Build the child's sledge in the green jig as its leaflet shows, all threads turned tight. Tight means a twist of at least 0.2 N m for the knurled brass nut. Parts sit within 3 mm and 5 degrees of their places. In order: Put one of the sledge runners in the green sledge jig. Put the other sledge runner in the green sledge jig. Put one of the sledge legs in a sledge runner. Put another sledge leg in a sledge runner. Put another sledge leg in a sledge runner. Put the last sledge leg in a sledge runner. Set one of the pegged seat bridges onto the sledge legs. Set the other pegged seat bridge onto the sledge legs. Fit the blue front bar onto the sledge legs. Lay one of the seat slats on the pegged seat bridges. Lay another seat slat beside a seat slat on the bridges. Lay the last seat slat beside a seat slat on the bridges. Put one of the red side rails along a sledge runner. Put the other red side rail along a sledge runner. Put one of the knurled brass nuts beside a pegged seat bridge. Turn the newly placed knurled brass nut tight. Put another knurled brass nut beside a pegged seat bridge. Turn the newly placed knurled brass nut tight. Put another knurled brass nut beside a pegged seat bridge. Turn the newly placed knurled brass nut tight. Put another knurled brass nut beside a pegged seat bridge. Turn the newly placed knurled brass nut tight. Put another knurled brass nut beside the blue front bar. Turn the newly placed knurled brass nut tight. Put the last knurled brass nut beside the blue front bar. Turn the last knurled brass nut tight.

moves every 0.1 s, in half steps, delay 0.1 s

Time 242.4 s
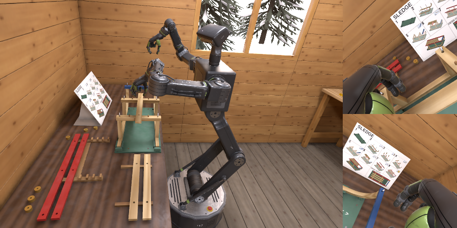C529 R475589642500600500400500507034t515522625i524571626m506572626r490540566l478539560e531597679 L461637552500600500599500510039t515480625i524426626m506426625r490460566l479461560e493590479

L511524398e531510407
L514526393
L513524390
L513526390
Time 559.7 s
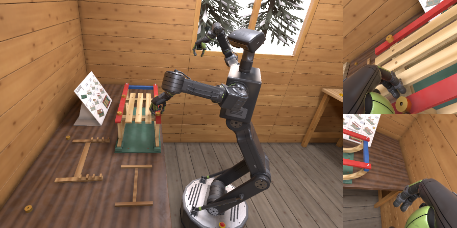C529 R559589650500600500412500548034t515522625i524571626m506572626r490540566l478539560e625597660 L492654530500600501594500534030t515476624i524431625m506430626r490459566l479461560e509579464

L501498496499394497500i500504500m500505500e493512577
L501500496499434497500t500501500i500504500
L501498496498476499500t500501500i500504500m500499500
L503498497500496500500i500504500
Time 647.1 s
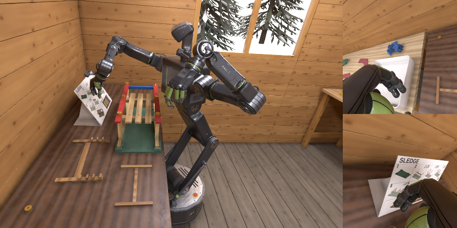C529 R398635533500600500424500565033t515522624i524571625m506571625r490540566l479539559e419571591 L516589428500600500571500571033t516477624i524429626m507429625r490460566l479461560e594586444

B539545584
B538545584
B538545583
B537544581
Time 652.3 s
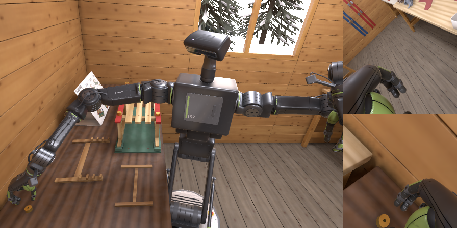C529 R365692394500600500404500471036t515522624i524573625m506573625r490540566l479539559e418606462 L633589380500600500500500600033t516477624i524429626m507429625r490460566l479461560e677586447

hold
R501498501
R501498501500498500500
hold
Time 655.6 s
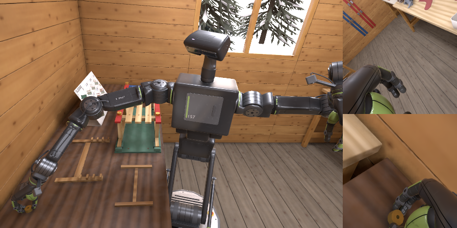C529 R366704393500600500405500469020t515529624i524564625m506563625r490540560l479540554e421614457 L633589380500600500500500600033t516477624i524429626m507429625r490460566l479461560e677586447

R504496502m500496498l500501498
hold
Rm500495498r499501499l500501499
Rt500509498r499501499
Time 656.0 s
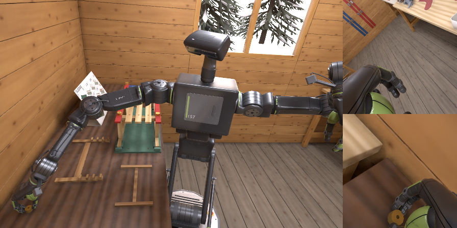C529 R366703393500600500405500469019t515529624i524563625m506563625r490541557l479541552e421613457 L633589380500600500500500600033t516477624i524429626m507429625r490460566l479461560e677586447

Rl500501499
R501494501
R501478501t501510498r500501499
R501456501i499495498
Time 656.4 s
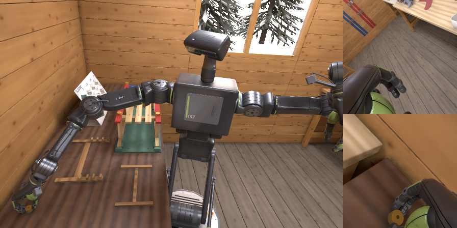C529 R366703393500600500405500469019t515529624i524563625m506563625r490542556l478542551e421613457 L633589380500600500500500600033t516477624i524429626m507429625r490460566l479461560e677586447

R501432501e487458524
R501414501
R501408501
R501408501
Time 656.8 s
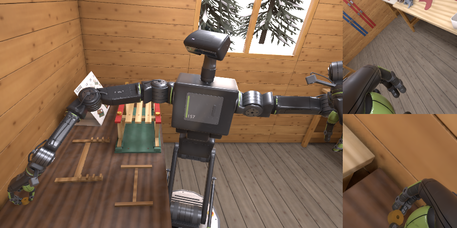C529 R366688393500600500405500469019t515529624i524563625m506563625r490543556l478542551e418606462 L633589380500600500500500600033t516477624i524429626m507429625r490460566l479461560e677586447

R501408501
R501406501
R501406501
R501408501
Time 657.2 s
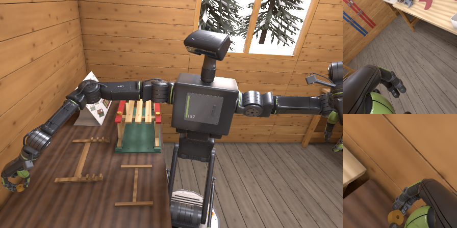C529 R366669393500600500405500469019t515529624i524563625m506563625r490543556l478542551e416599470 L633589380500600500500500600033t516477624i524429626m507429625r490460566l479461560e677586447

R501408501e500474514
R501406501
R500406500
R501408501
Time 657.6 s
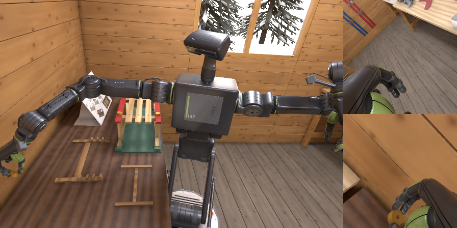C529 R366649393500600500405500468019t515529624i524563625m506563625r490543556l478542551e416595474 L633589380500600500500500600033t516477624i524429626m507429625r490460566l479461560e677586447

R501410501
R501416501
R501434501
R501454501
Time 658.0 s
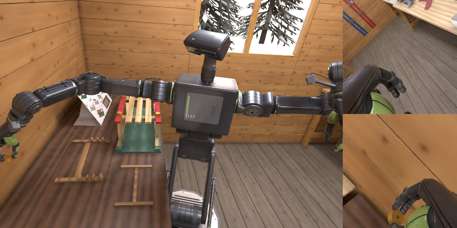C529 R366631393500600500405500468019t515529624i524563625m506563625r490543556l478542551e416591474 L633589380500600500500500600033t516477624i524429626m507429625r490460566l479461560e677586447

R501474501
hold
hold
hold
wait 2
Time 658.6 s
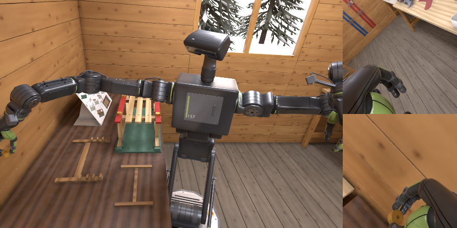C529 R366627393500600500405500468019t515529624i524563625m506563625r490543556l478542551e416589473 L633589380500600500500500600033t516477624i524429626m507429625r490460566l479461560e677586447

hold
Rt502511497
hold
hold
B498500499
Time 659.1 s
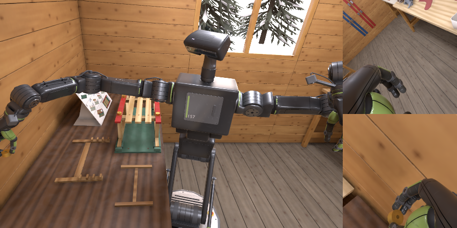C529 R366627393500600500405500468019t515529624i524563625m506563625r490543556l478542551e416589473 L633589380500600500500500600033t516477624i524429626m507429625r490460566l479461560e677586447

B493499494
B486497487
B479496480
R500496511 B471495474
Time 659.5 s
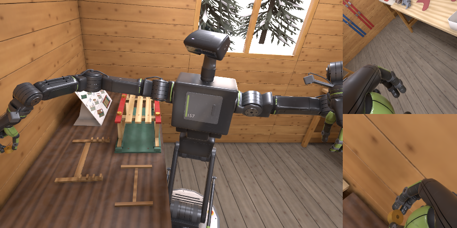C529 R363627401500600501404500471019t516529624i524563625m506563625r490543556l478542551e416589478 L630589381500600500502500600033t516477624i524429626m507429625r490460566l479461560e677586447

B463495467
B457494462
B452493457
B447492452
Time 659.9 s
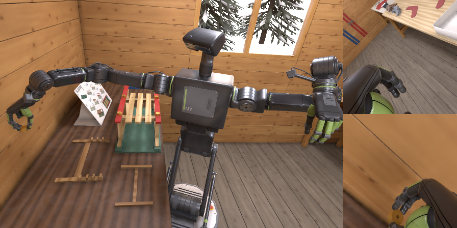C529 R356627438500600500402500481019t516529624i524563625m506563625r490543556l478542551e416590507 L620589391500600500512500599033t516477624i524429626m507429625r490460566l479461560e673587451

B442492446
B438492443
B434491440
Rt500510497 B432491439
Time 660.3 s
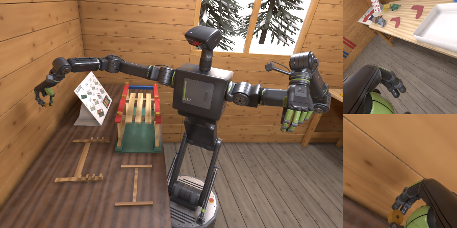C529 R352628495500600500400500497019t516529624i524563625m506563625r490543556l478542551e422590551 L604589406500600500528500596033t516477624i524429626m507429625r490460566l479461560e667586456

B430491437
B429491436
B429491436
B430491437
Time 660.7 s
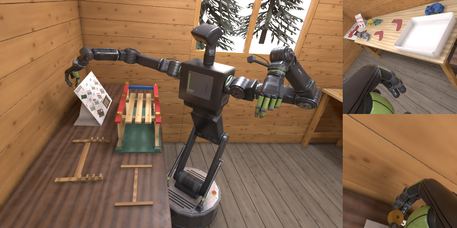C529 R360627562500600500401500516019t515529624i524563625m506563625r490543556l478542551e439590603 L591589428500600500546500589033t516477624i524429626m507429625r490460566l479461560e662586465

B433491439
B434492441
B438492444
B442492447
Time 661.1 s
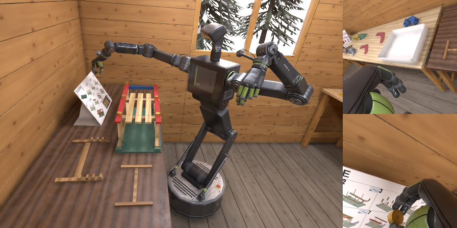C529 R379627624500600500406500533019t515529624i524563625m506563625r490543556l478542551e464589651 L582589451500600500561500579033t516477624i524429626m507429625r490460566l479461560e658586474

B446492451
B452493457
B458494462
B464495467
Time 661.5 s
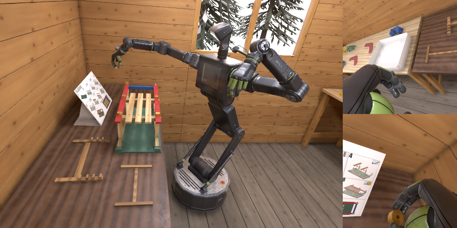C529 R401627669500600500411500546019t515529624i524563625m506563625r490543556l478542551e491589685 L578589469500600500571500570033t516477624i524429626m507429625r490460566l479461560e657586482

B472495474
B479496481
B486498488
B494499494
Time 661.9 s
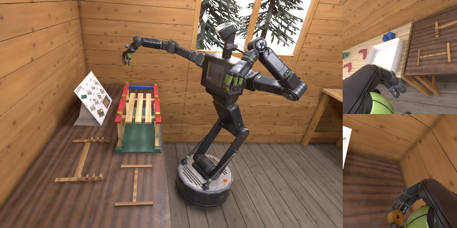C529 R415627691500600500415500552019t515529624i524563625m506563625r490543556l478542551e507589702 L578589479500600500576500565033t516477624i524429626m507429625r490460566l479461560e656586486

hold
hold
hold
hold
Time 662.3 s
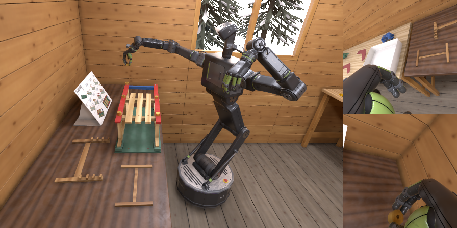C529 R416627692500600500415500553019t515529624i524563625m506563625r490543556l478542551e510589704 L576589478500600500577500564033t516477624i524429626m507429625r490460566l479461560e656586487

hold
R522498493500490500500
R537500477500478500500
R554504466500466500500
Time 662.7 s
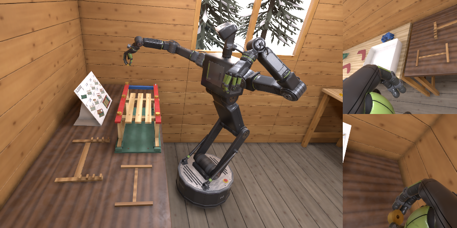C529 R418628691500600500413500549019t515529624i524563625m506563625r490543556l478542551e510590706 L577589479500600500577500564033t516477624i524429626m507429625r490460566l479461560e656586487

R569504457500456500500
R585506448498446500500
R592506444498440500500
R594508441498438498500
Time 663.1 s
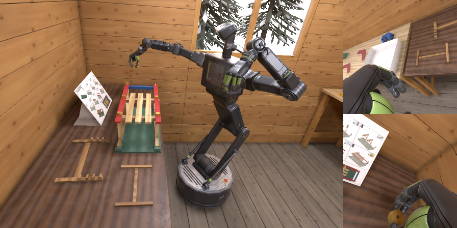C529 R433629682499600500401499516019t515529624i524563625m506563625r490543556l478542551e521596716 L577589479500600500577500564033t516477624i524429626m507429625r490460566l479461560e656586487

R594508439498440498500
R594508439498440498500
R594508441500438498500e544530521
R594510441500438498500e539530517
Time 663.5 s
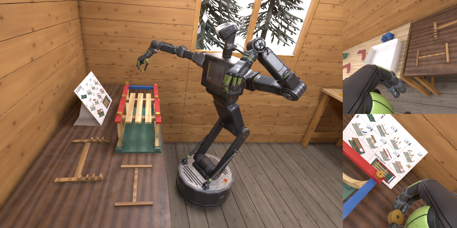C529 R453631669500600500404500473019t515529624i524563625m506563625r490543556l478542551e532602723 L577589479500600500577500564033t516477624i524429626m507429625r490460566l479461560e656586487

R592514442498440498500e537526515
R586518444498442498500e531522512
R579524450498448498500
R562534462498458498500
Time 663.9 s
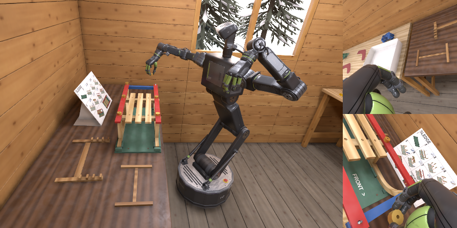C529 R472635658499600501424500435019t515529624i524563625m506563625r490543556l478542551e539608726 L577589479500600500577500564033t516477624i524429626m507429625r490460566l479461560e656586487

R542548473498472498500
R521546487500486498500
R508536495
R502520500
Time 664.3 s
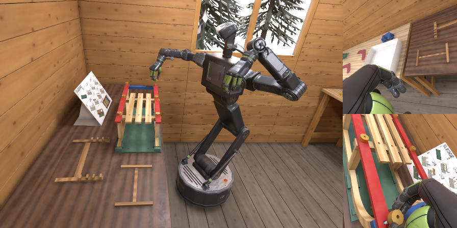C529 R480644653500600501437500423019t515529624i524563625m506563625r490543556l478542551e543610727 L577589479500600500577500564033t516477624i524429626m507429625r490460566l479461560e656586487

R500506502498500500500
R500498500
hold
hold
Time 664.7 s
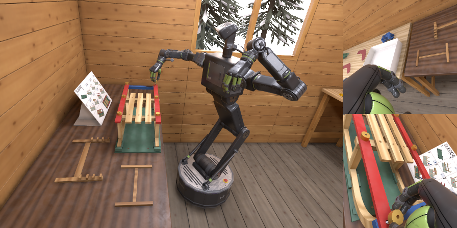C529 R480646653500600500437500423019t515529624i524563625m506563625r490543556l478542551e544610727 L577589479500600500577500564033t516477624i524429626m507429625r490460566l479461560e656586487

R500504502502500502500
R500510502
R500512504502500502500
R498510504502500504500
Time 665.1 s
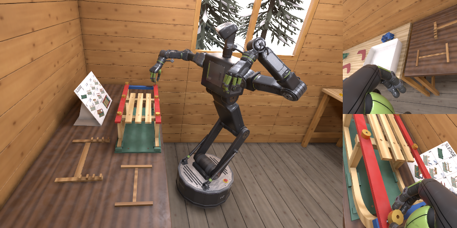C529 R479648653499600501437500423019t515529624i524563625m506563625r490543556l478542551e544610728 L577589479500600500577500564033t516477624i524429626m507429625r490460566l479461560e656586487

R500506502
hold
R502504500
R500508500
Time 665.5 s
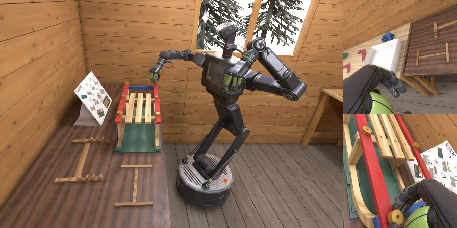C529 R479649654497600502437500423019t515529624i524563625m506563625r490543556l478542551e545610728 L577589479500600500577500564033t516477624i524429626m507429625r490460566l479461560e656586487

R500510500
R500508500
R500504500
hold
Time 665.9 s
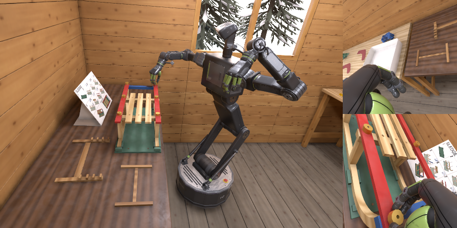C529 R479652654498600502437500422019t515529624i524563625m506563625r490543556l478542551e545610728 L577589479500600500577500564033t516477624i524429626m507429625r490460566l479461560e656586487

hold
hold
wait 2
R498500498
hold
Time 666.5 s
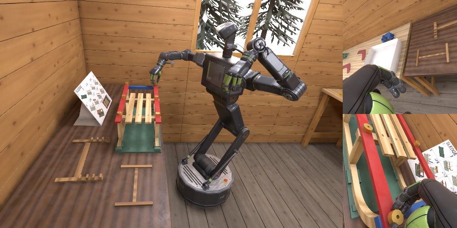C529 R479652654498600502437500422019t515529624i524563625m506563625r490543556l478542551e545610728 L577589479500600500577500564033t516477624i524429626m507429625r490460566l479461560e656586487

hold
hold
R500502500500500502500t500512497i498494499
R500504500500506504500
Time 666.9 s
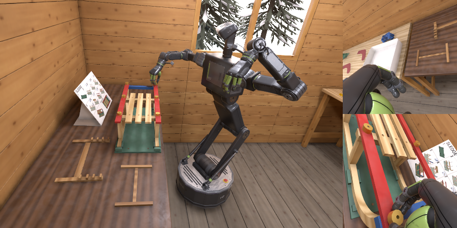C529 R479652653497600502437500422019t515529624i524563625m506563625r490543556l478542551e545610728 L577589479500600500577500564033t516477624i524429626m507429625r490460566l479461560e656586487

R500504500500536502500t500513497e504508500
R500500500500568498500
R498498500500586498500
R498500500500592500500
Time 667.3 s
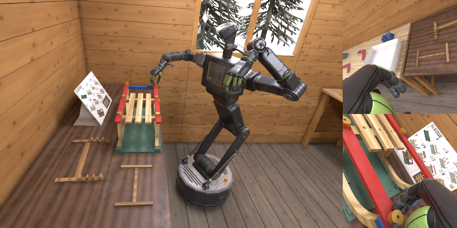C529 R479652653498600503415500447019t514529624i523563626m506563625r490543556l478542551e545610728 L577589479500600500577500564033t516477624i524429626m507429625r490460566l479461560e656586487

R498500500500594500500
R498500502500598500500
R498500502502604500500
R500500502502608500500e391444425
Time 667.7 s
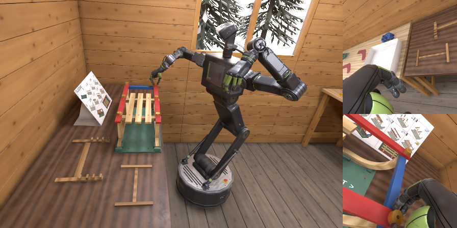C529 R479652653500600503401499515019t514529624i523563626m506563625r490543556l478542551e532604723 L577589478500600500577500564033t516477624i524429626m507429625r490460566l479461560e656586487

R500500502502610500500
R500498502502612498500e412454412
R500500502502610498500t502509498i499495499m500496499
R502500504502610498500t501503499i500498499m500499499e449478435
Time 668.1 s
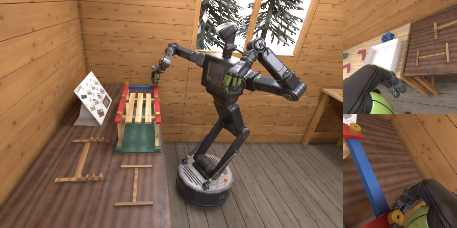C529 R479652653502600502442499582019t513529624i523563626m506564625r490543556l478542551e511593707 L577589478500600500577500564033t516477624i524429626m507429625r490460566l479461560e656586487

R502498504502604498500t500499500i500501500m500501500
R502498502502566500500t500497500i500503500m500503500
R502498502500524500500t500495500i500505500m500505500
Rt502495500i500507500m500505500r500500503l500498504
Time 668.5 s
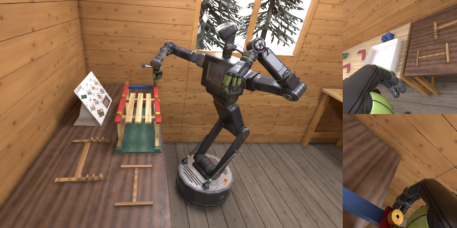C529 R479652653504600502498498600024t513527624i524565626m506566625r490543556l478542551e503590696 L577589478500600500577500564033t516477624i524429626m507429625r490460566l479461560e656586487

Rt502497500i500504500r500499504l500499503
R502498500500500500500r500498507l501498506
Rt501501500r500499504
R500500500500474500500r500501504l500500503e504494506
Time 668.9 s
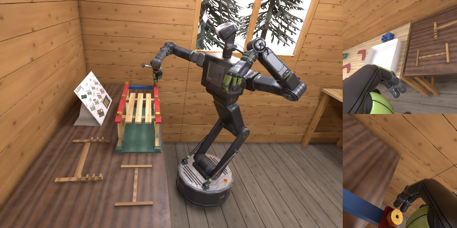C529 R479652653505600501499499600032t515523624i524570626m506570625r490541561l478540555e503590696 L577589478500600500577500564033t516477624i524429626m507429625r490460566l479461560e656586487

R500498502498426500500r500500502l500500502
R500496502498392502500r500500502l500500502
R504498502498382502500l501499502
R504498500498382500500r500499501
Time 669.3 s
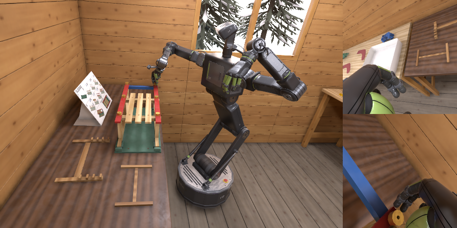C529 R479652653503600503445499583031t515524624i524570626m506570625r490541565l478539559e507591702 L577589478500600500577500564033t516477624i524429626m507429625r490460566l479461560e656586487

R504498500498384500500r500499501
R502498500498388502500
R502498500498392502500
R502498502498398500500
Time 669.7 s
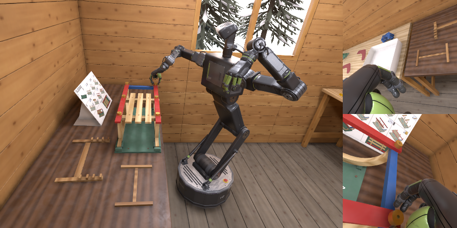C529 R479652653500600504401500515031t515524624i524570626m506570625r490540566l479539559e525600719 L577589479500600500577500564033t516477624i524429626m507429625r490460566l479461560e656586487

R500498504496406500500
R500498504496412500500
R500496502496414500500
R498498500496414500500
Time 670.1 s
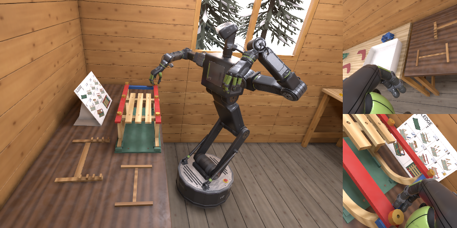C529 R480652653498600503414500448031t515524624i524570626m506570625r490540566l479539559e543607728 L577589479500600500577500564033t516477624i524429626m507429625r490460566l479461560e656586487

R498498500496416500500
R498498502498414500500e479498493
R498498502500408500500
R498498500500404500500
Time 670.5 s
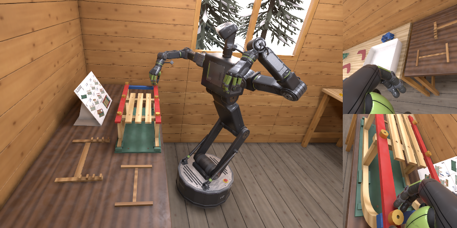C529 R479652654497600501462500408031t515524624i524570626m506570625r490540566l479539559e544606728 L577589479500600500577500564033t516477624i524429626m507429625r490460566l479461560e656586487

R500500500500394498500
R500500500500386498500
R500498500500382498500
R500498500500380498500
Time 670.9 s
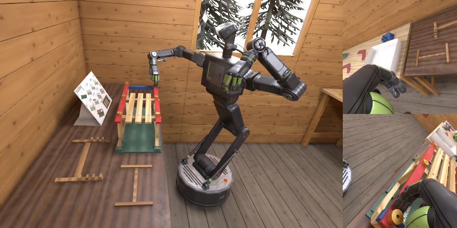C529 R479652654498600499539500408031t515524624i524570626m506570625r490540566l479539559e529601721 L577589479500600500577500564033t516477624i524429626m507429625r490460566l479461560e656586487

R500498500502378500500e415470428
R502498500502378500500
R502498500502380500500e437476430
R502498500504380500500t500504500i500494500m500495500
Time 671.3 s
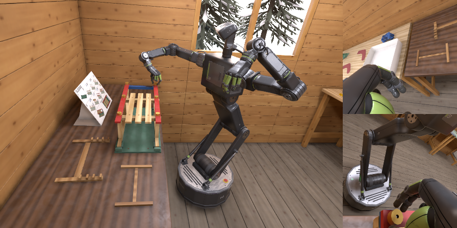C529 R479652653500600498596500472031t515524624i524570626m506570625r490540566l479539559e511595707 L577589479500600500577500564033t516477624i524429626m507429625r490460566l479461560e656586487

R500498502504378502500e462480446
R502498502502384502500t500504500i500494500m500495500
R502498502502424500500t500504500m500495500
R500498502502470500500i500499500m500499500
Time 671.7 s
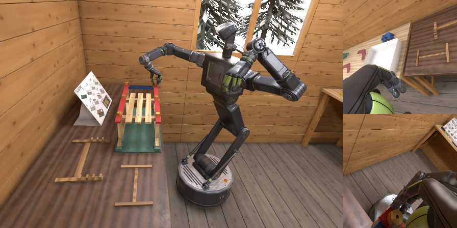C529 R479652653500600499585500552022t515528624i524565626m506565626r490540566l479539559e503592696 L577589478500600500577500564033t516477624i524429626m507429625r490460566l479461560e656586487

Rt500501499i500497499m500499499
R500500502500500502500t500506498i499495498m500497498r500500499l500500499
Rt501510497i499493498m500494497r500500497l501500497
Rt501512497m500493497
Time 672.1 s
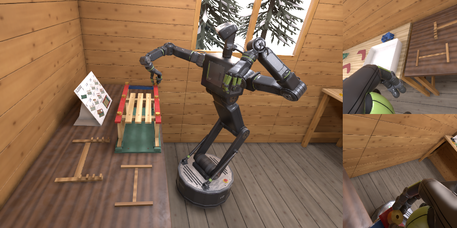C529 R479652654500600500582500557020t515529624i524563625m506565625r490540565l479539559e502592695 L577589478500600500577500564033t516477624i524429626m507429625r490460566l479461560e656586487

R500498500500506500500m500494498r500500497
R500498502500542500500r500500497l501500497
R500498502500586500500e513504521
R502498504500610500500i499494498r500500497
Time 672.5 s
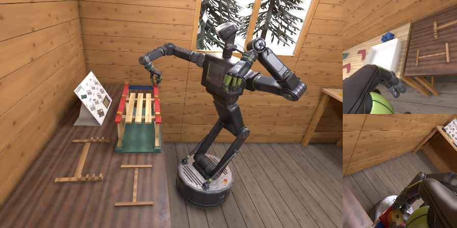C529 R479652654500600500592500539019t515530624i524563625m506565625r490540561l480539555e503592696 L577589478500600500577500564033t516477624i524429626m507429625r490460566l479461560e656586487

R502498504500616502500r500501497l500500498
R502500502500616502500
R502498502498616500500
R502498502498616500500r500501498l500501499
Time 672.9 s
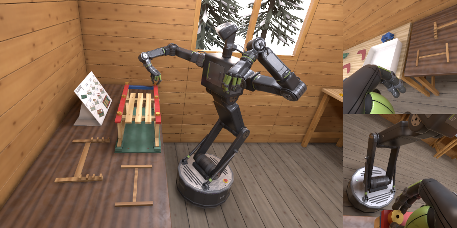C529 R479652654500600501590501456019t515530624i524563625m506565625r490541558l479539553e510595706 L577589479500600500577500564033t516477624i524429626m507429625r490460566l479461560e656586487

R502500500500618502500
R502500500500616502500
R502500500498614502500t502510498r499501499l500501499e592534554
R502498500498610500500
